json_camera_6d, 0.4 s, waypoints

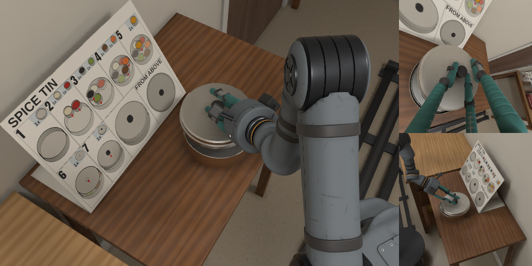R 42 -74 974, -39 -36 85, -24 -85 -46, 37. Camera 914, 0 -53 -85
{"arm": {"position": [0.042, -0.074, 0.974], "rotation": [-0.891, 0.384, -0.243, -0.241, -0.852, -0.464], "gripper": 0.037}}

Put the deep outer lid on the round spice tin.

{"arm": {"position": [0.046, -0.057, 0.970], "rotation": [-0.891, 0.384, -0.242, -0.241, -0.852, -0.465], "gripper": 0.033}}
